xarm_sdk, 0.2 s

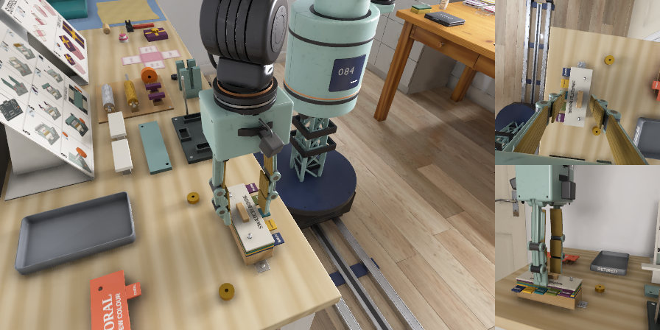R 562 -546 79, 0 0 -100, -1 -100 0, 66. Camera 933 -697 552, -68 28 -68, 38 93 1
arm.set_servo_cartesian([561.7, -545.7, 78.9, -179.7, 0.2, -0.7])
arm.set_gripper_position(320)

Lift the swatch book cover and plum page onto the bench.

arm.set_servo_cartesian([561.6, -545.7, 70.9, -180.4, -0.1, -0.7])
arm.set_gripper_position(213)
